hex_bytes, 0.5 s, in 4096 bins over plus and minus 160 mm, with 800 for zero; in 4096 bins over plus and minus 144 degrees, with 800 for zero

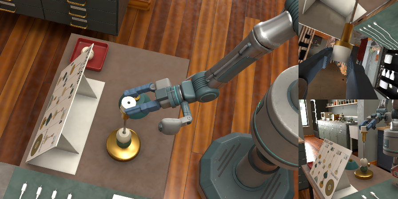R 32 1128 575, -92 35 -18, 19 0 -98, 42. Base. Camera 2241, 7 88 48, 100 -8 0

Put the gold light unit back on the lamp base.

87F804820800800800A08800800800
